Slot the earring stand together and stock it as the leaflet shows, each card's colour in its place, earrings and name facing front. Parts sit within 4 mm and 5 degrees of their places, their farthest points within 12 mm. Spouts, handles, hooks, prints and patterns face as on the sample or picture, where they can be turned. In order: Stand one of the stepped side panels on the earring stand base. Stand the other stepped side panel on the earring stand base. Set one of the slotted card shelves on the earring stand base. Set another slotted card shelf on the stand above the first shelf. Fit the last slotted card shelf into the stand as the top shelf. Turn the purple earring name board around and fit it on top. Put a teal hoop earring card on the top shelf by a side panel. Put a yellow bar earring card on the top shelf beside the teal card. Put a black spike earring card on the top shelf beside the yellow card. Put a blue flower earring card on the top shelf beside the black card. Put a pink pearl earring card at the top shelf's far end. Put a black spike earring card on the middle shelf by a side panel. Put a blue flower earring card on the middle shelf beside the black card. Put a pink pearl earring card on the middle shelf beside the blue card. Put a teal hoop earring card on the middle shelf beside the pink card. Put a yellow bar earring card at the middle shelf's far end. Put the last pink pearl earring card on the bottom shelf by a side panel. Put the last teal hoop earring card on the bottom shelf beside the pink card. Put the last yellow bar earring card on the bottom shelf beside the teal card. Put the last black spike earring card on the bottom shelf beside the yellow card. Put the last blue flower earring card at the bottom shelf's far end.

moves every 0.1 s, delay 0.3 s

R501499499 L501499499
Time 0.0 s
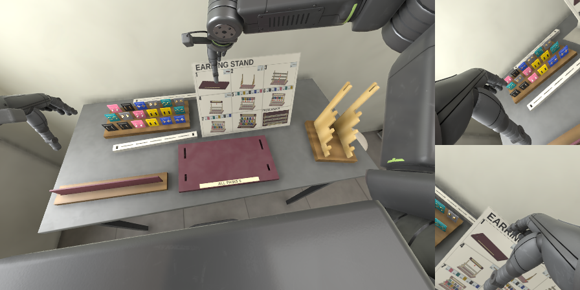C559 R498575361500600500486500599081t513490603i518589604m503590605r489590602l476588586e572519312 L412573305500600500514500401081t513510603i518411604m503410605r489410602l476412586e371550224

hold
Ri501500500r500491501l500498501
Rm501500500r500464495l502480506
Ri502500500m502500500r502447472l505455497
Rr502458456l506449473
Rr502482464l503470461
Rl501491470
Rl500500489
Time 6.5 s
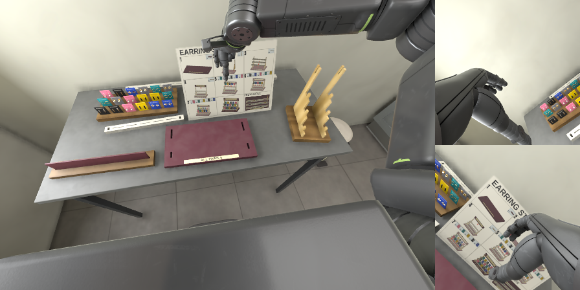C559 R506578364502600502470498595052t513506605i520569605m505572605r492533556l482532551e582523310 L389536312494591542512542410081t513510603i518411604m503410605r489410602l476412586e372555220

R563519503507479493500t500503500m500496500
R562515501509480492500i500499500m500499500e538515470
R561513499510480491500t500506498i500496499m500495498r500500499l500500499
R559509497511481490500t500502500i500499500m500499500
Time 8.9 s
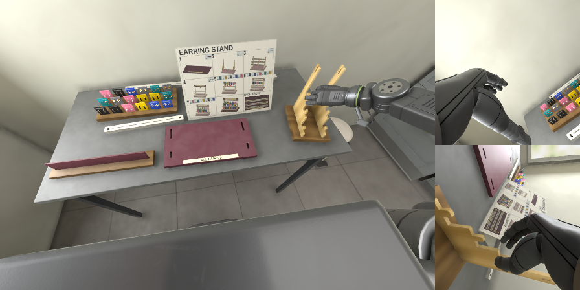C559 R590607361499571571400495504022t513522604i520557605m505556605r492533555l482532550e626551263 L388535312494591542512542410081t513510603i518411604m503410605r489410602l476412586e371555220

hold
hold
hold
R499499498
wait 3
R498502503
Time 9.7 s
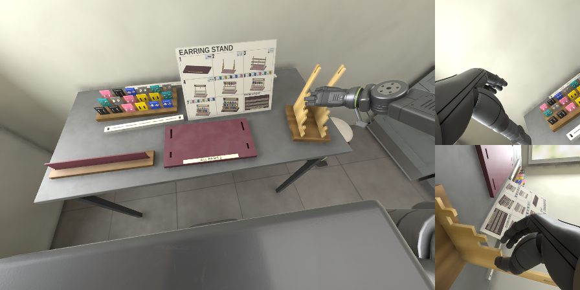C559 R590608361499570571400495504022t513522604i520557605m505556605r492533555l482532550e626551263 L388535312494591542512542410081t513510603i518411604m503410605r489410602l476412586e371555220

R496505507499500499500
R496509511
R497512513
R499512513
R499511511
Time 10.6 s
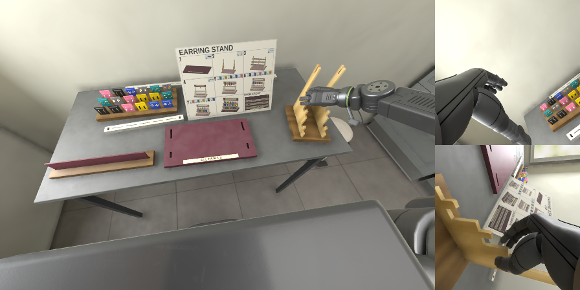C559 R588612366499571570400496503022t513522604i520557605m505556605r492533555l482532550e624551270 L388535312494591542512542410081t513510603i518411604m503410605r489410602l476412586e371555220

hold
Rt500503500i500498500m500497500
Rt500505500i500495500m500495500
Rm500495500
Rt500504500i500495500m500495500
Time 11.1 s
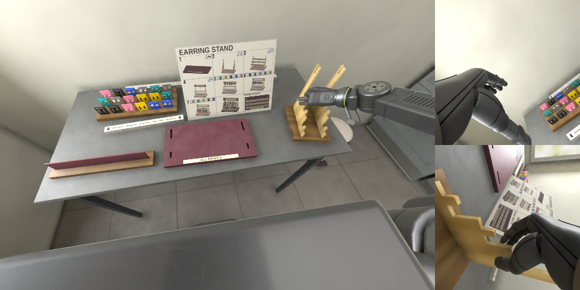C559 R588613367500571570400496504022t513522604i520557605m505556605r492533555l482532550e623551271 L388535312494591542512542410081t513510603i518411604m503410605r489410602l476412586e371555220

Rt500504500i500495500m500495500
Rt500504500i500495500m500495500
Rt500504500i500495500m500494500
Rt500504500i500495500m500494500
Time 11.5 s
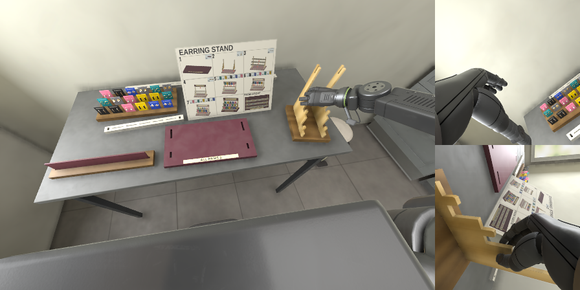C559 R588613367500571570400496504011t513527604i520551605m505550606r492533555l482532550e623551271 L388535312494591542512542410081t513510603i518411604m503410605r489410602l476412586e371555220

Rt500499500i500494500m500500499
Rt502517493i498493497m499492495
Rt504533482i496487492m499485490r500500498l500500498
Rt507542472i495481488m498480487l501500498
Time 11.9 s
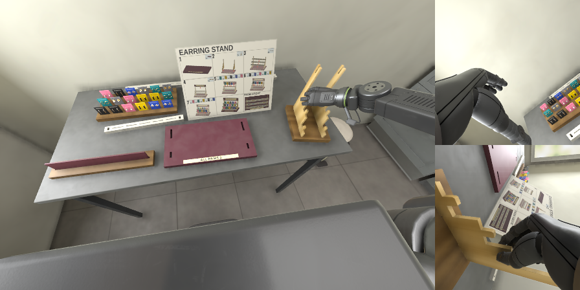C559 R588613367500571570400496504004t513529605i520546606m505545607r492533555l482532550e623551271 L388535312494591542512542410081t513510603i518411604m503410605r489410602l476412586e371555220

Rt507539474r500500497l501500498
Rl501501498
Rr500500498
Rr500500498l500500498
hold
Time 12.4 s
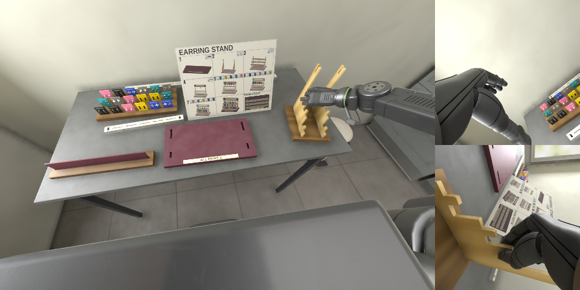C559 R588613367500571570400496503000t512532604i519545605m505545605r492533553l483532548e623551271 L388535312494591542512542410081t513510603i518411604m503410605r489410602l476412586e371555220

Rr500500498l500500498
hold
R500496499
R500489499r500501499l500501499
R497484498
R492480496500499500500
R480481493500498500500
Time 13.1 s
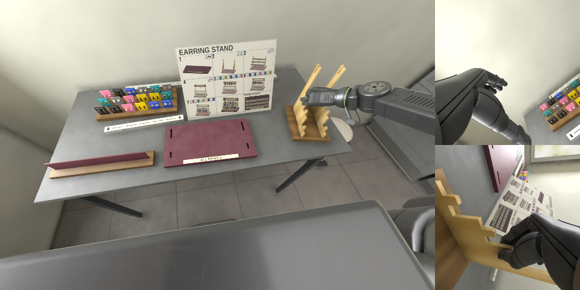C559 R588613367500571570400496503000t513532604i519545605m506545605r492533549l482533544e623551271 L388535312494591542512542410081t513510603i518411604m503410605r489410602l476412586e371555220

R467483488500496500500r500501499l500501499
R454487484500495500500
R445490481500495500500
R440493479501495501500
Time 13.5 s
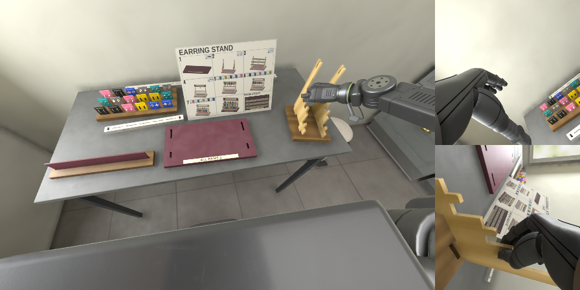C559 R586608366499571570400496503000t513532604i519545605m506545605r492534548l482534544e624550269 L388535312494591542512542410081t513510603i518411604m503410605r489410602l476412586e371555220

R437494478501495501500r499501499
R437496478500495501500
R437497478500495500500
R438498478500495500500e490495525
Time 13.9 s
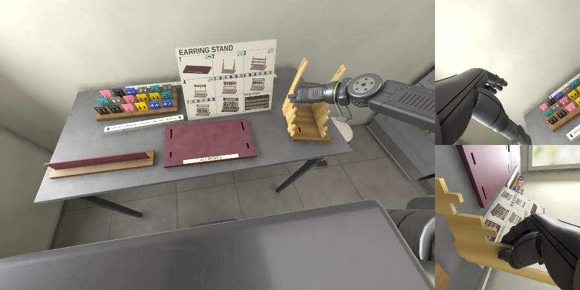C559 R569605361496571570400496498000t513532604i519545605m506545605r492535548l482535543e624549269 L388535312494591542512542410081t513510603i518411604m503410605r489410602l476412586e371555220

R440499478500495501500e488497527
R445501480500495501500e487501527
R452503483500495501500e487505525 Le500500499
R463506486500496501500
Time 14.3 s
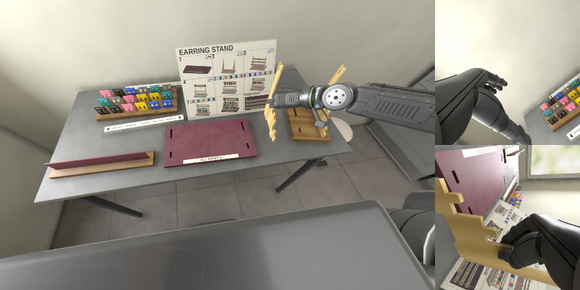C559 R549604355492571570400497492000t513532604i519545605m506545605r491536547l482535543e622547275 L388535312494591542512542410081t513510603i518411604m503410605r489410602l476412586e371555220

R474508490500497501500
R485507493
R492504496
hold
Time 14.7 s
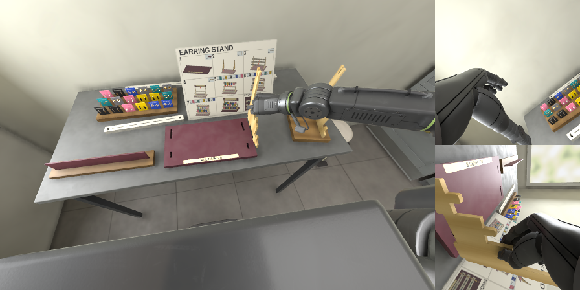C559 R532605349488571569401496487000t513532604i519545605m506545605r491536547l482535543e618549283 L388536312494591542512542410081t513510603i518411604m503410605r489410602l476412586e371555220

hold
hold
hold
hold
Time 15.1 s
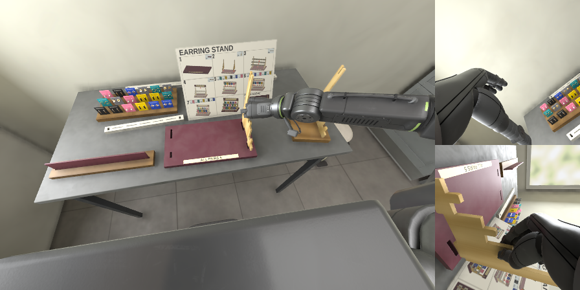C559 R528607348487571569401496486000t513532604i519545605m506545605r491536547l482535543e616551285 L388536312494591542512542410081t513510603i518411604m503410605r489410602l476412586e371555220

R501500499
R502500499
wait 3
Rt505537475l502497503
hold
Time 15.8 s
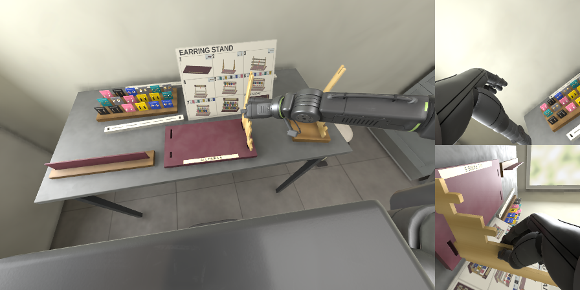C559 R528607348487571569401495486000t513532604i519545605m506545605r491536547l482535543e616551285 L388536312494591542512542410081t513510603i518411604m503410605r489410602l476412586e371555220

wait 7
R501503499501499500500
R501506499502498501500
R501509499503497501500
R501509500
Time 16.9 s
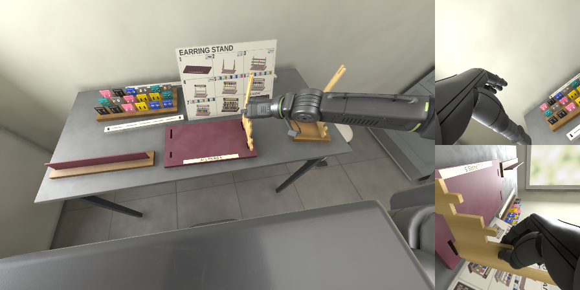C559 R529607348487571569401495486000t513532604i519545605m506545605r491536547l483532545e616551285 L388536312494591542512542410081t513510603i518411604m503410605r489410602l476412586e371555220

R501508500502498501500
R500507499
R500507499
R500507499
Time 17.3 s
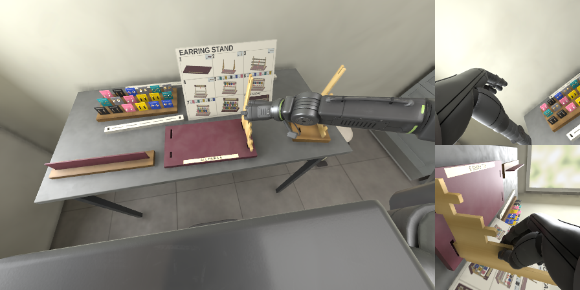C559 R529610348484569570402495483000t513532604i519545605m506545605r491536547l483532545e616552285 L388536312494591542512542410081t513510603i518411604m503410605r489410602l476412586e371555220

hold
hold
hold
hold
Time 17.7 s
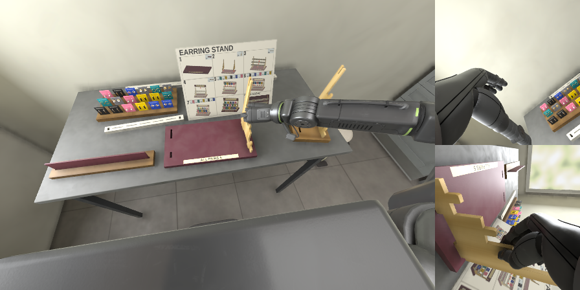C559 R529612348483569571402495482000t513532604i519545605m506545605r491536547l483532545e616553286 L388536312494591542512542410081t513510603i518411604m503410605r489410602l476412586e371555220

R501504498
R501508498
R501510498
R502511498
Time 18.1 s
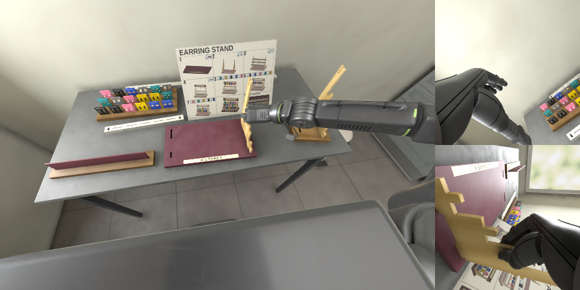C559 R529613348483568571402495482000t512533603i519545605m506545605r491536547l483532545e616554286 L388536312494591542512542410081t513510603i518411604m503410605r489410602l476412586e371555220

R502510498
R502512499
R502512499
hold
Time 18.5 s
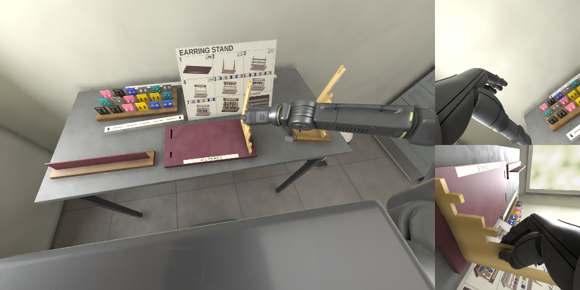C559 R529615348483568571402494482000t512533603i519545605m506545605r491536547l483532545e616555286 L388536312494591542512542410081t513510603i518411604m503410605r489410602l476412586e371555220

hold
hold
R502508501t507529484i497485493m498484491l500500501
R502507501t502511496i499495498m499494497l500500501
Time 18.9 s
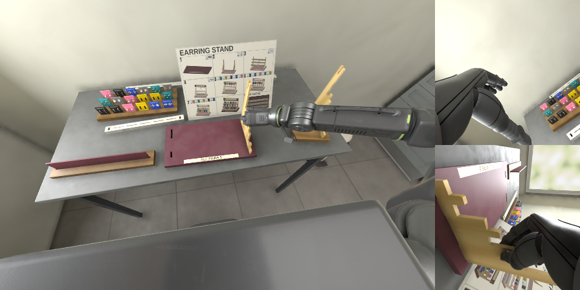C559 R529616348483567572402494482000t508533603i519545605m505545605r491536547l483532545e616556286 L388536312494591542512542410081t513510603i518411604m503410605r489410602l476412586e371555221

R502506501t501500500i499500500m500501500l501500500
R502504501t501499500i498501500m500501500l501500500
Rt502499500i499502500m500501500
R501498500t501499500m500502500
R501497499t501495500i500505499m500506499r500499501l500500501
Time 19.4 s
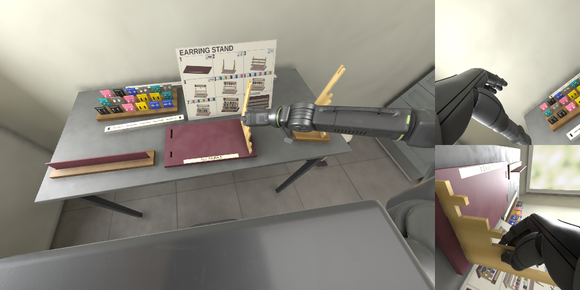C559 R529616348483568571402494482002t506531603i520546605m505546605r491536547l482532546e616557286 L388536312494591542512542410081t513510603i518411604m503410605r489410602l476412586e371555221

Rt503491501i500509500m500510500l500500502
Rt504493501i501508500m500508500r500499505l500500503
R500499499m500504500
R501495496l500501502
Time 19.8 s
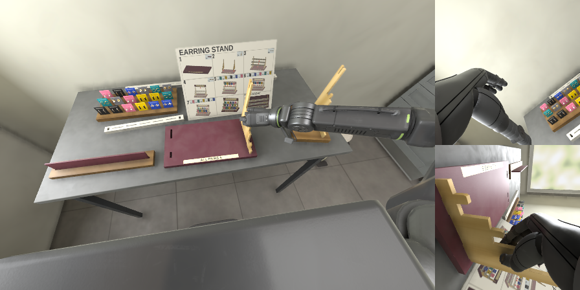C559 R529617348483568571402495482008t508529603i519549605m505549605r491535547l483532546e616556286 L388536312494591542512542410081t513510603i518411604m503410605r489410602l476412586e371555220

R502490492r500500502
R502485489t501500500
R503483487r500500502l500500501
R502481488
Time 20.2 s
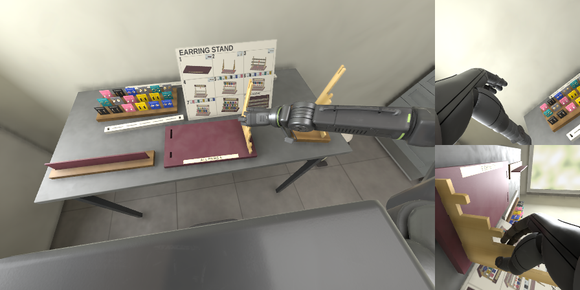C559 R529616348483568571402495482022t512522604i520556605m505557605r491534552l482532549e616556285 L388536312494591542512542410081t513510603i518411604m503410605r489410602l476412586e371555220

R503478490501500500500r500500502
R506470495
R513465498501500499500
R528472500502500497500r500499501
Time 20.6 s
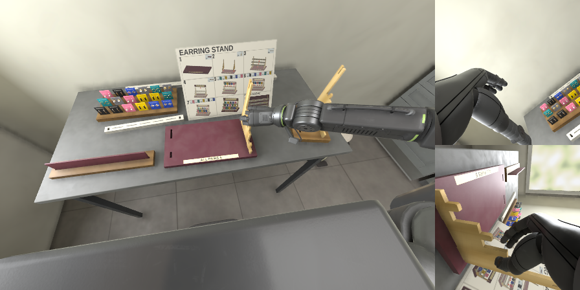C559 R530611344483568571402495482022t513522604i520557605m505557605r491534554l482533550e618553282 L388536312494591542512542410081t513510603i518411604m503410605r489410602l476412586e371555220

R544485500503500497500
R555501502505502498500
R560512504507504500500
R559518508507506501500
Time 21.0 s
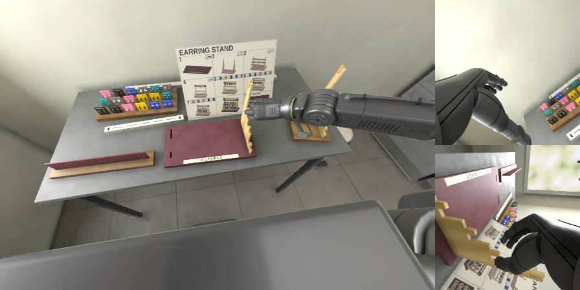C559 R534601343484568572402496482022t513522604i520557605m505557605r491534555l482533550e621549276 L388536312494591542512542410081t513510603i518411604m503410605r489410602l476412586e371555220

R556519512506506502500
R549516514504506502500
R542513514503505502500
R532510512
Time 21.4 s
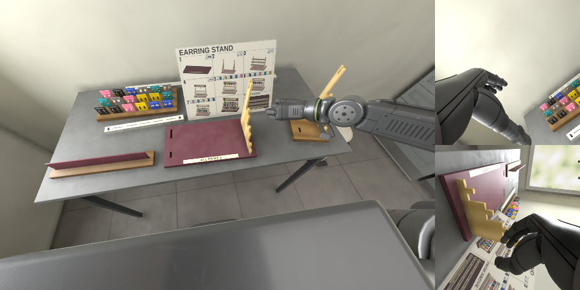C559 R552603345487563576401498485022t513522604i520557605m505557605r491533556l482533550e626551263 L388536312494591542512542410081t513510603i518411604m503410605r489410602l476412586e371555220

R522508509502503501500
R513505505
hold
hold
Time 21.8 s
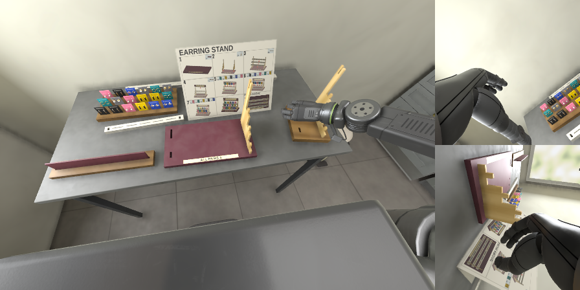C559 R567608349490560579401496491022t513522604i520557605m505557605r491533556l482533550e627552259 L388536312494591542512542410081t513510603i518411604m503410605r489410602l476412586e371555220

hold
hold
hold
hold
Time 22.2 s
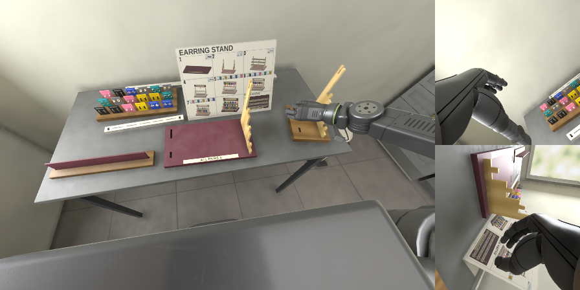C559 R570609351491559580400496492022t513522604i520557605m505557605r491533556l482533550e627552259 L388536312494591542512542410081t513510603i518411604m503410605r489410602l476412586e371555220

hold
R499500499
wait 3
L500500499
R500504499e500505501 L500505499e500505500
R500512499e500514501 L500513499e500513500
R500522499e500522501 L500522499e500522500
R500528499e500527502 L500527499e500528500
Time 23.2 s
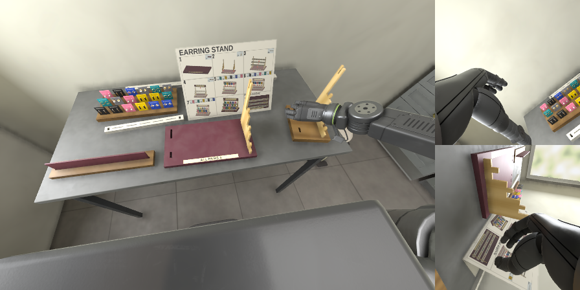C559 R570610351491559580400496492022t513522604i520557605m505557605r491533556l482533550e627552259 L388536312494591542512542410081t513510603i518411604m503410605r489410602l476412586e371555220

R500529499e500528501 L500528499e500529500
R500524499e500527500 L501524499e500525501
R500515499e500518500 L501515498
Re500509500
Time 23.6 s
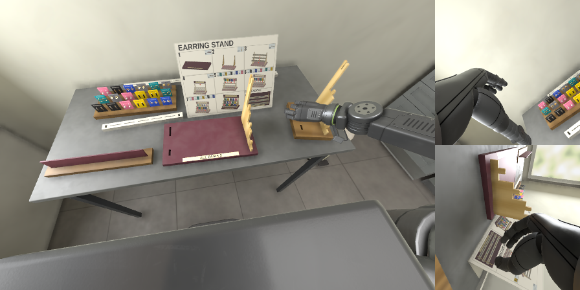C559 R570610351491559580400496492022t513522604i520557605m505557605r491533556l482533550e627552259 L388536312494591542512542410081t513510603i518411604m503410605r489410602l476412586e371555220

hold
hold
hold
R506494500
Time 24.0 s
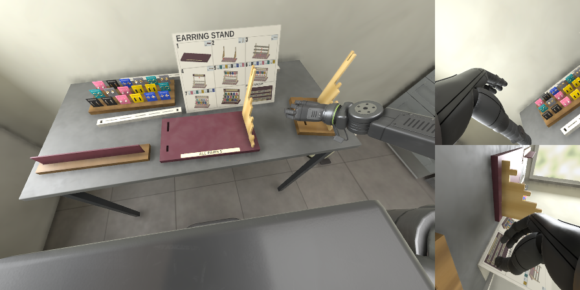C559 R570609351491559580400496492022t513522604i520557605m505557605r491533556l482533550e627552259 L388535312494591542512542410081t513510603i518411604m503410605r489410602l476412586e371555220

R513488502501501500500
R527483504503502501500
R540483507504503501500 L500499499
R552484509504503500500
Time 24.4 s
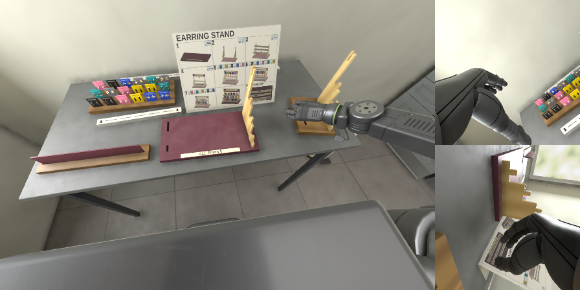C559 R570609351491559580400496492022t513522604i520557605m505557605r491533556l482533550e627552259 L388536312494591542512542410081t513510603i518411604m503410605r489410602l476412586e371555220

R558484512505504500500
R560484512505504500500
R558483512505505500500e500505494 L500500499
R551484511504504499500e500504497
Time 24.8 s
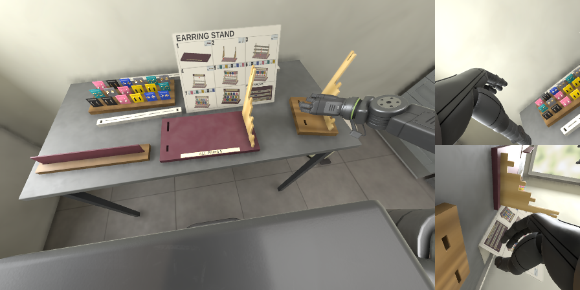C559 R581604353493557582400495495022t513522604i520557605m505557605r491533556l482533550e628552254 L388536312494591542512542410081t513510603i518411604m503410605r489410602l476412586e371555220

R543486509503504499500
R532491506502503500500
R523497504502503500500
hold
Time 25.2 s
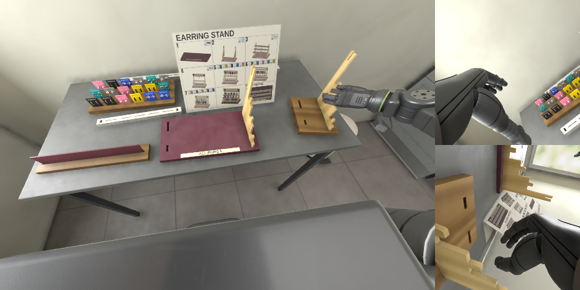C559 R602598358497552585400496499022t513522604i520557605m505557605r491533556l482533550e628553251 L388535312494591542512542410081t513510603i518411604m503410605r489410602l476412586e371555220

R506501500
hold
hold
hold
